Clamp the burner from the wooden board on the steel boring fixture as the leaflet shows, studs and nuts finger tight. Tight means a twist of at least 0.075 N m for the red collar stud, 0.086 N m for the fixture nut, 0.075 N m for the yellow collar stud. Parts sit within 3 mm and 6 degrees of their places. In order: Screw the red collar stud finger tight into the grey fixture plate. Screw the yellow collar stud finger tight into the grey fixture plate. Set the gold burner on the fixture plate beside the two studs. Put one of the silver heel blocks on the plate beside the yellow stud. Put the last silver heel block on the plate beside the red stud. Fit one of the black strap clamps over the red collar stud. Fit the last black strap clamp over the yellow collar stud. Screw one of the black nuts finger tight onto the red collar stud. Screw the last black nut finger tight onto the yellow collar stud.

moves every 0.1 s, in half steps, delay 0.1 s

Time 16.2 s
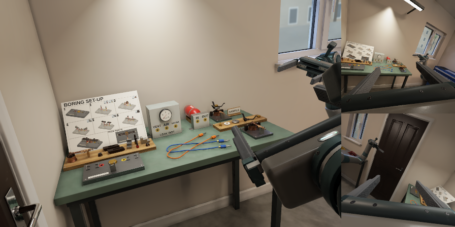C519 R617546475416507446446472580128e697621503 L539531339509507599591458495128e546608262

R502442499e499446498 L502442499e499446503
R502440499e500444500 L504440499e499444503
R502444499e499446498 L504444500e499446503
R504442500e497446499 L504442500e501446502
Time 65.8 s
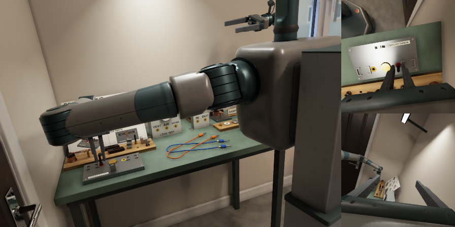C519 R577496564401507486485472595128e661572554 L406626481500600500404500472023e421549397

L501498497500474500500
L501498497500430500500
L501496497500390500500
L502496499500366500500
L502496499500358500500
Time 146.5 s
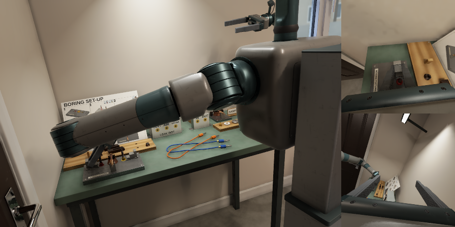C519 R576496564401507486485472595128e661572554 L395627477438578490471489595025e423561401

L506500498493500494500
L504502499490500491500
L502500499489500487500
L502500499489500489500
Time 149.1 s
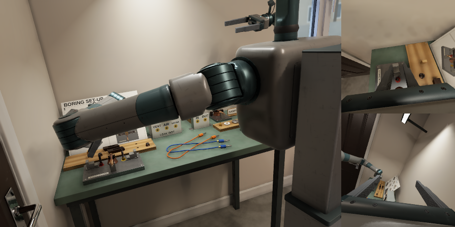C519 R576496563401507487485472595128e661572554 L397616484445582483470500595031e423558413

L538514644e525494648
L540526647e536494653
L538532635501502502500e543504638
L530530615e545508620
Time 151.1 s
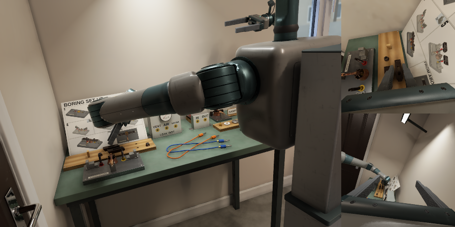C519 R577496564401507486485472595128e661572554 L407623521445582483471500596031e433559448

hold
L501508497500500500503
L501518497
L501526497
L501526497
L499524498
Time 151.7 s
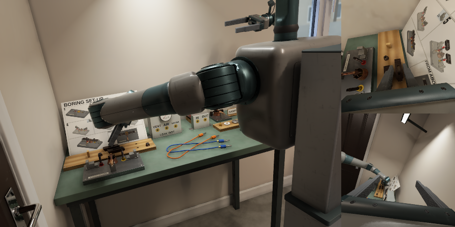C519 R577496564401507486485472595128e661572554 L407626521445582483471500596034e434560448

L499520498
L499514498
L501508497
hold
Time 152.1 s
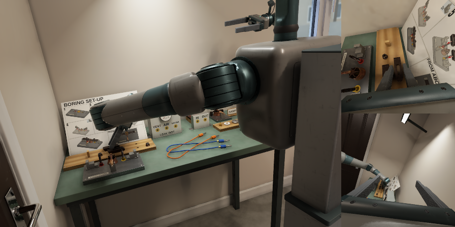C519 R577496564401507486485472595128e661572554 L407629521445582483471500596034e434562448

hold
L501498497500500500466
hold
hold
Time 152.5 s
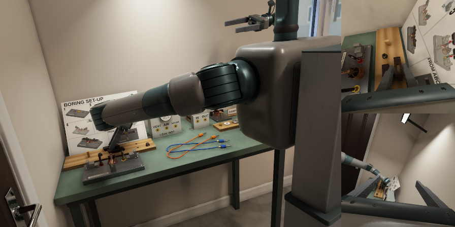C519 R577496564401507486485472595128e661572554 L407630521445582483471500596024e434562448

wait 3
L499496498
L499492498
L499484498
L502478499
L502470499
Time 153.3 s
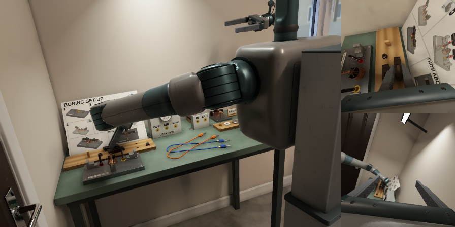C519 R577496564401507486485472595128e661572554 L407629521445582483471500596025e434561448

L502466499
L501466497
L501470497
L501480497
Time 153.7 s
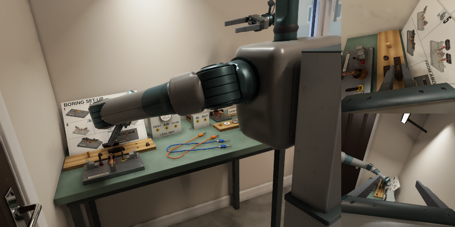C519 R577496564401507486485472595128e661572554 L407624521445582483471500596025e433559448

hold
hold
hold
L500490489
L502482476
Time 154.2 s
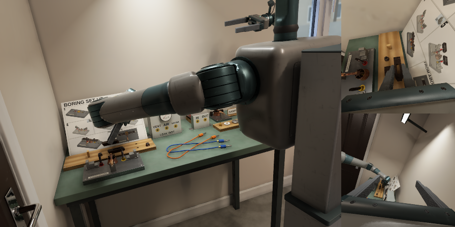C519 R577496564401507486485472595128e661572554 L407622521445582483471500596025e433559448

L499464441
L496452403e460464417
L491450362500498500500e450454378
L489460340e453456357
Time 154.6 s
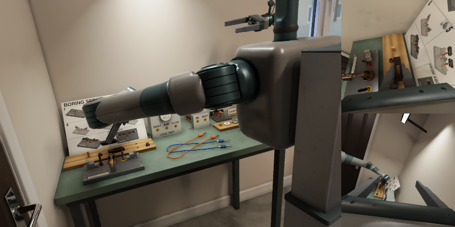C519 R577496564401507486485472595128e661572554 L406617511444581484471500596025e427554435

L491478337500496500500e464470358
L492492353e477480374
L496500393
L498500432
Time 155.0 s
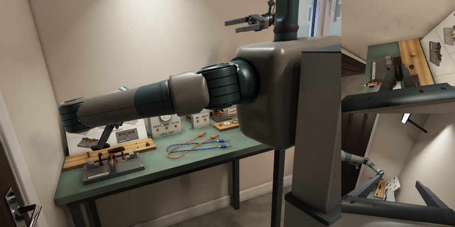C519 R577496563401507486485472595128e661572554 L404613486444581484470499595025e421549413

L501498468
hold
hold
hold
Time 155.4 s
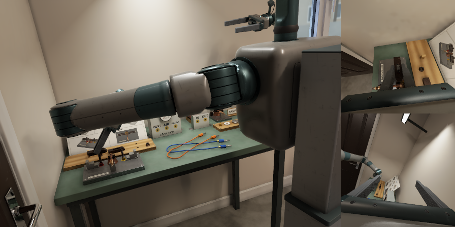C519 R576496564401507486485472595128e661572554 L404614480445582483470500595025e421549409

hold
L501510497
L501524497
L501536497
L502538499
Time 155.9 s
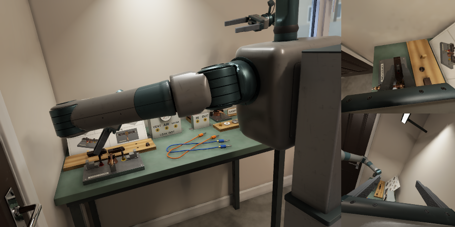C519 R576496564401507486485472595128e661572554 L403616480445581482469500595025e421550409

L502534499
L502528499
L502518499
L502514499
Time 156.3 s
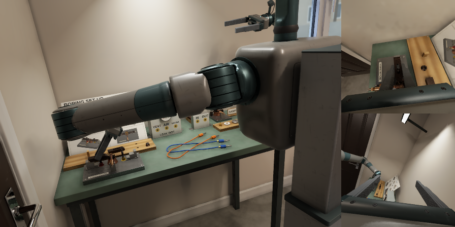C519 R577496564401507486485472595128e661572554 L403621480445582483469500595025e422552409

hold
L502508499
hold
hold
L501504497
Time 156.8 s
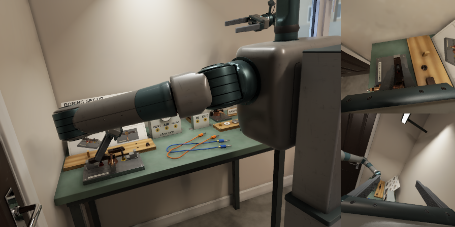C519 R577496564401507486485472595128e661572554 L403622480444581482470500595025e422553410

L501498497
L501494497
L502490499
L502488499
hold
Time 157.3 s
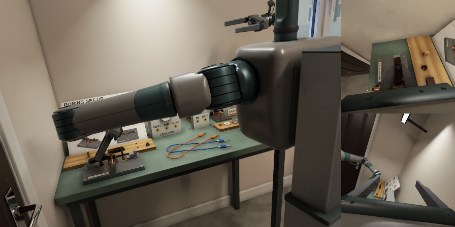C519 R576496564401507486485472595128e661572554 L403622480445581483470500595025e422552410

hold
hold
hold
hold
hold
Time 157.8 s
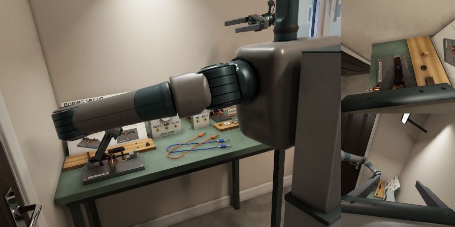C519 R576496564401507486485472595128e661572554 L403621480445581483470500595025e422552409

L502496499
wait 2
L502500499495500515500
L501502497491500527500
L502508499491500527500
L502508499
L502512499
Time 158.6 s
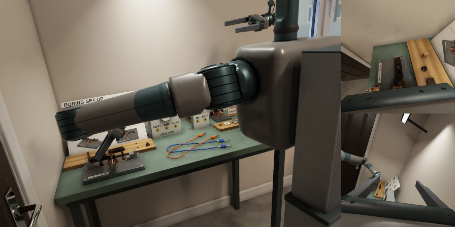C519 R577496564401507486485472595128e661572554 L403621480435573480470500595025e422555414

L501512497
hold
hold
hold
